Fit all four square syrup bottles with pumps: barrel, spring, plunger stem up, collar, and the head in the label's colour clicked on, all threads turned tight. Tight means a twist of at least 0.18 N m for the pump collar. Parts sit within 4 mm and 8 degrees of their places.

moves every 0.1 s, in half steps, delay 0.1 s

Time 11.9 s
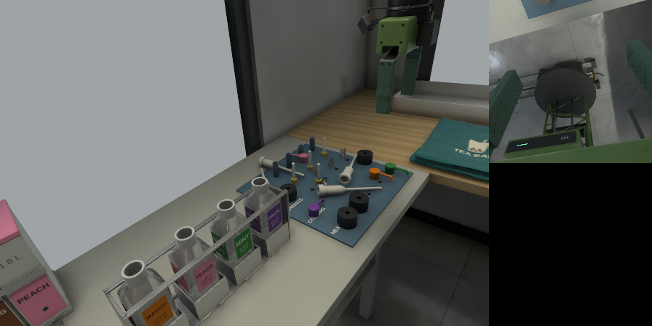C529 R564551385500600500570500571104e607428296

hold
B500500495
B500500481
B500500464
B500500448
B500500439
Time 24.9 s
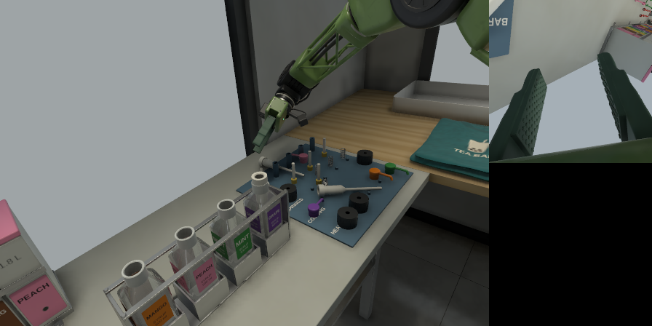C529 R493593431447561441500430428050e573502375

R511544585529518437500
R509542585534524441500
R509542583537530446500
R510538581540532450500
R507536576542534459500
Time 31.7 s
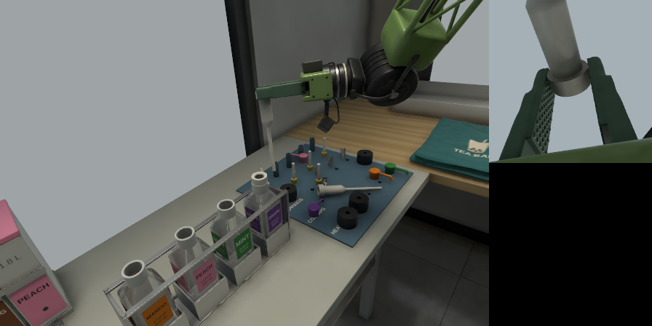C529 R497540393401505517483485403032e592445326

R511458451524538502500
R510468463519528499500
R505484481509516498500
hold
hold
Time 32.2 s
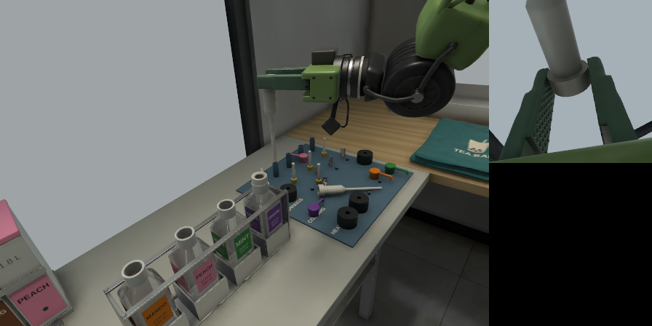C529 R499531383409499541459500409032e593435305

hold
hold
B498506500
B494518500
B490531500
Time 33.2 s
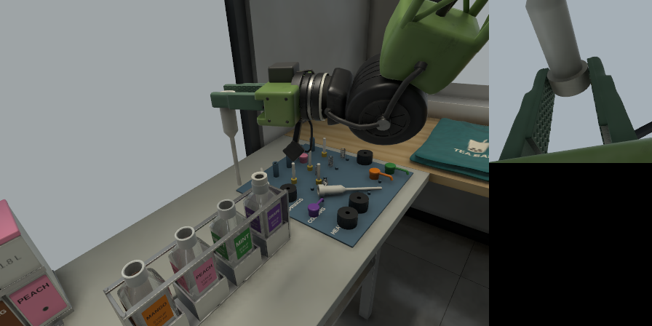C529 R479531362409499541459500409032e575434287

B483553500
B486545500
B489534500
B493520500
B497508500
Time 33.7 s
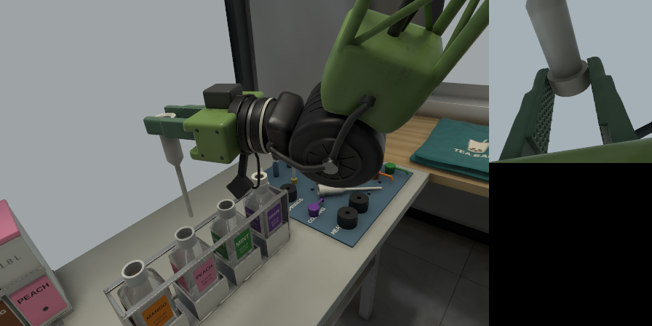C529 R461531344409499541459500409032e556434268

hold
hold
hold
hold
R498504501
R486522507
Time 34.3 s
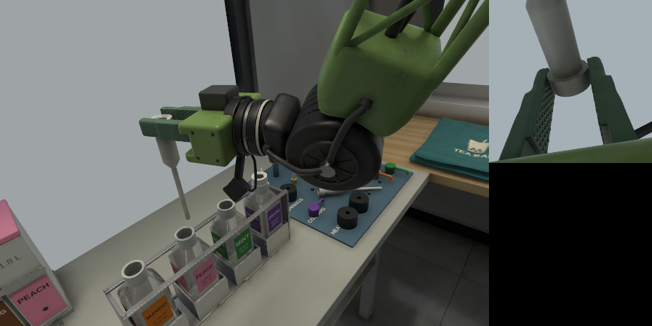C529 R461531344409499541459500409032e555435266

R475548510
R479580509
R491598504
R498608499
R500608500
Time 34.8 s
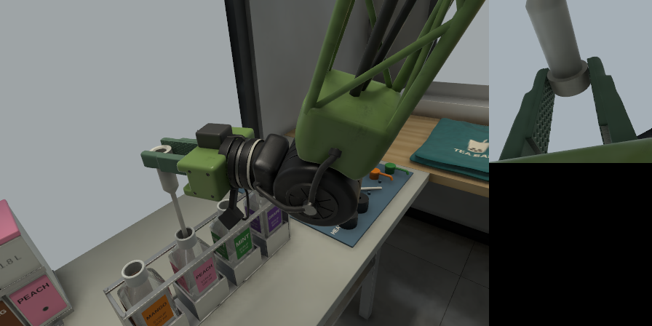C529 R457546345409499541459500409032e545443277

R500594500
R500578500
R501568498
R500566500
R500558500
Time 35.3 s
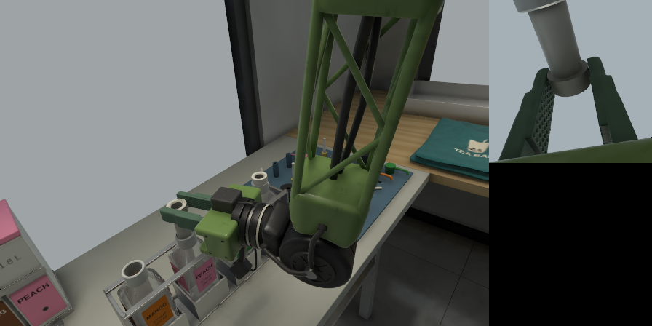C529 R457570345409499541459500409032e533459294

R500544500
R500524500
hold
hold
hold
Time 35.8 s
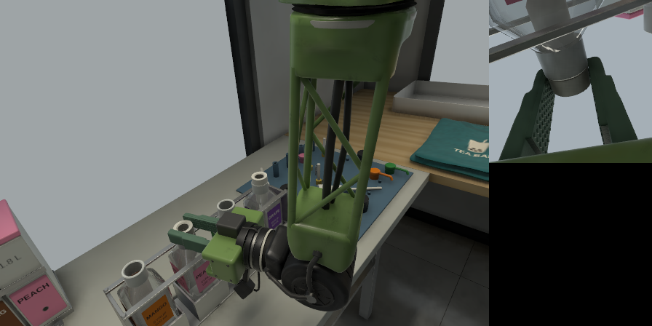C529 R457580345409499541459500409032e528467301

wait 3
R502500501
hold
hold
R500500500501500498513
hold
hold
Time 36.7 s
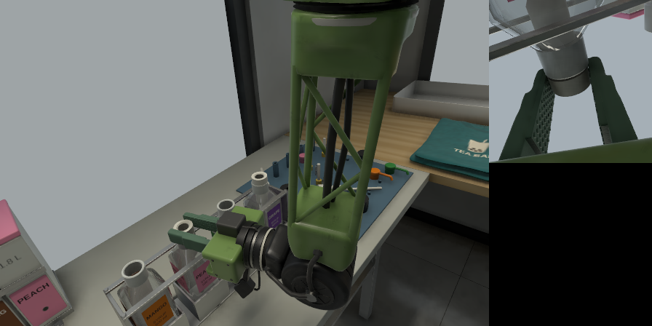C529 R457580345409500541459500409035e528467301

hold
hold
hold
R500472500
R503446503500498500500
R518434517506484500500
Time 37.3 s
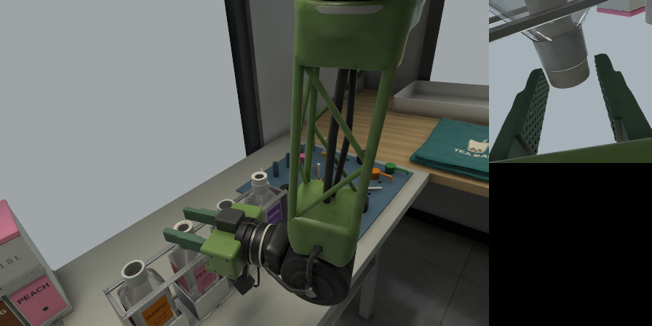C529 R457576345409500541459500409045e529465299

R533444540514468495485
R548456554517458492500
R553466557521454491500
R556484562521454489500
R561494566524456488500
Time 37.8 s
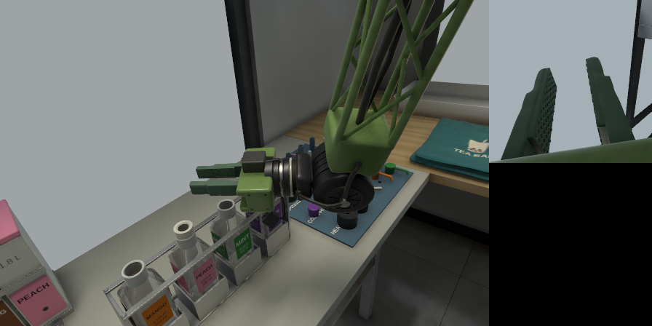C529 R467564357401502510490515402030e549458303

R565502569529456485500
R570516574532454481500
R575526577535452478500
R578534580538452475500
R580544583542452474500
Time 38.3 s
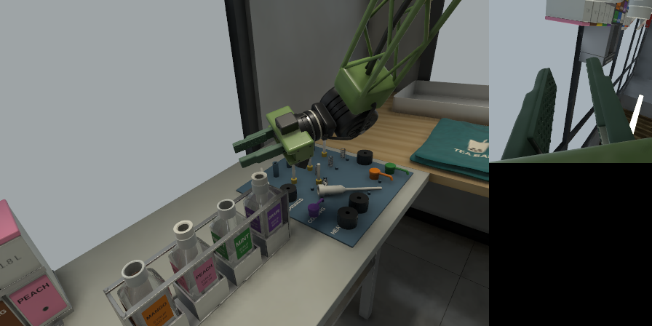C529 R485567376407521471535539415030e565466318

R579550585545454470500
R581556587545456468500
R582560590548458467500
R581566592548458465500
R580566591551460462500
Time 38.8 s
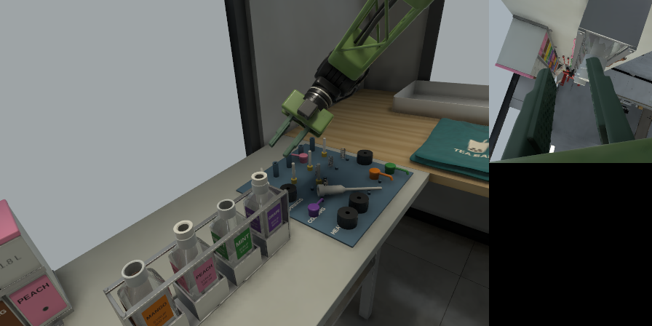C529 R505580398431556455572551453030e570480332

R579568593552462460500
R579566593552464460500
R577570594552466460500
R573566592550468459500
R570562587548470459500
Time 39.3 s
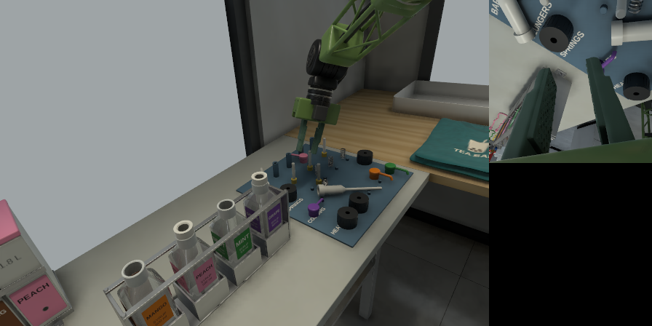C529 R529599426475594476596528507030e569489339

R556552570540476465500
R539534549529484475500
R520520528517492484500
hold
R499502498502498499500
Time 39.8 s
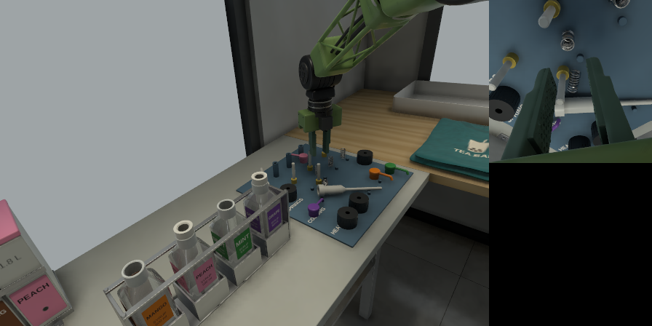C529 R540609440500600499597501526030e566493341

hold
hold
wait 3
R500502500
hold
R500502500
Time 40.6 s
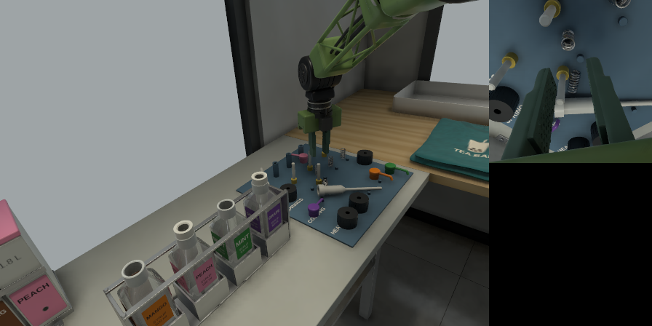C529 R540609440500600500596500527030e565492341

hold
hold
R498518508
R496538515
R495556513
R496556507
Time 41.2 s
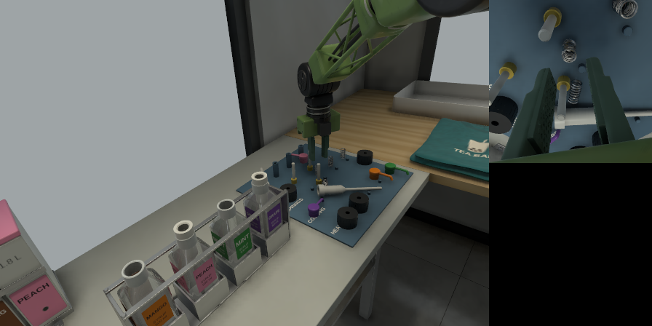C529 R539615442500600499596500527030e565495343

R499546502
R500538500
R500518500
hold
hold
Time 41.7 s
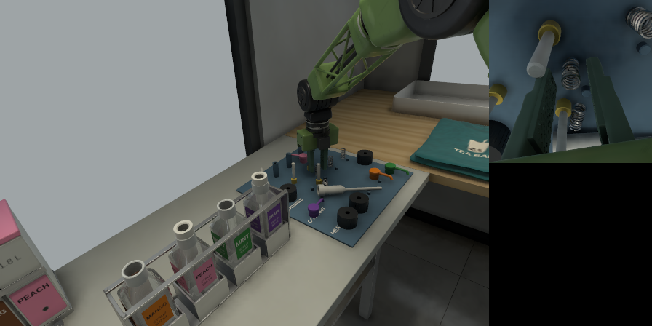C529 R539624442500600500596500527030e564501346

R500498500500502500482
R500500500
hold
hold
hold
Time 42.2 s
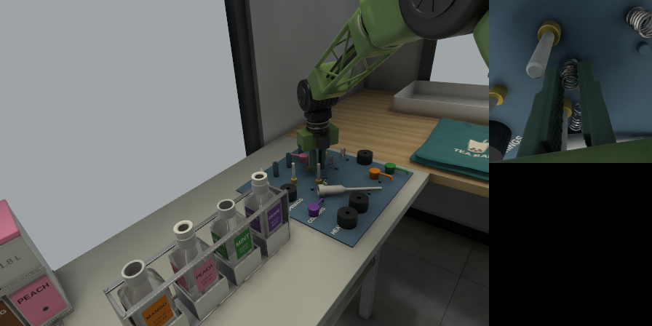C529 R539624442500600500597500526015e564501346

hold
R500500500500500500496
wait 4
R500474500
R499446496500498500500
R489416480500494500500
R476408465500492500500
R463406445500490500500
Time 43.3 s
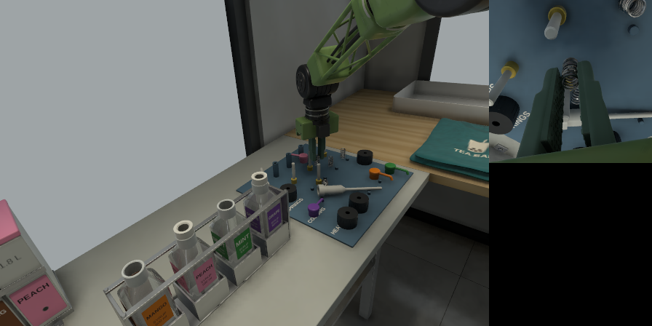C529 R538611440500600500596500529015e564495342

R454414432500490500500
R446426422498490499500
R444432415498490499500
R442440413498490499500
R439444410500490500500
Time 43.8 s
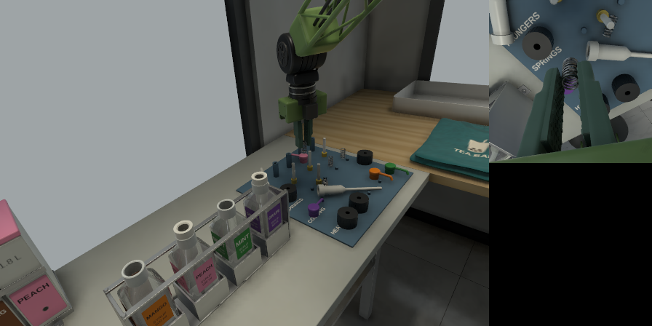C529 R524590420500600500593500537015e559475325

R437452407500490500500
R436454405498490499500
R436460405498492499500
R436466405498492499500
R438472405498490501500
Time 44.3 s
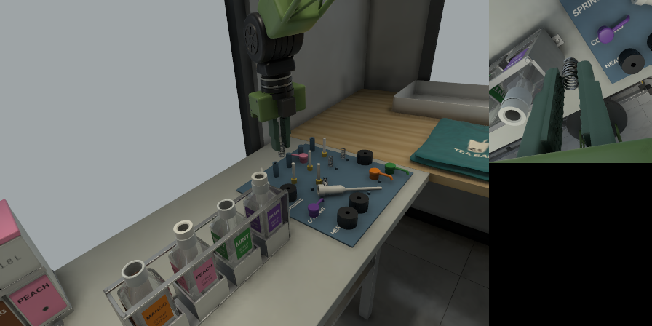C529 R508578395500600500589500545015e552459306

R442480414498490501500
R455490435500494500500
R469496453500496500500
R484500475
hold
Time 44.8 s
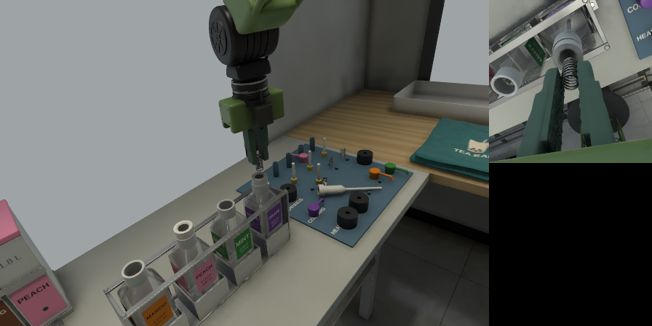C529 R496575377500600500586500551015e547451292

hold
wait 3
R499498502
hold
hold
hold
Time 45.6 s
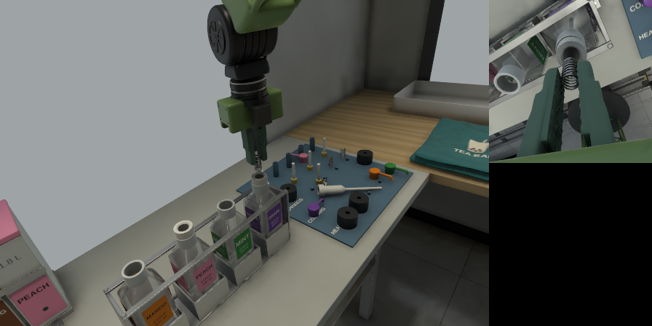C529 R496574377500600500586500551015e546451292

R501518502
R501536502
R499544502
R500534500
R500520500
